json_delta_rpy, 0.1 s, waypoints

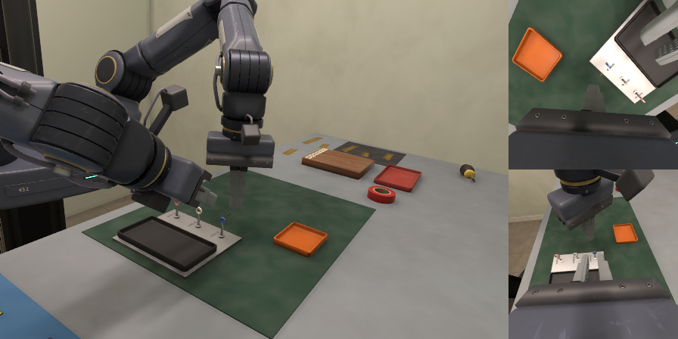R 573 64 900, -16 79 -59, 98 19 0, 16. L 545 164 855, 0 -1 -100, -65 -76 0, 0. Camera 958 -243 1125, -64 69 -34, 71 70 9

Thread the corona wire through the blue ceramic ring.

{"right": {"position": {"x": 0.0, "y": 0.0, "z": -0.2}, "rotation": {"roll": -0.2, "pitch": 0.0, "yaw": 0.0}}, "left": {"position": {"x": 0.0, "y": -0.3, "z": -2.4}}}
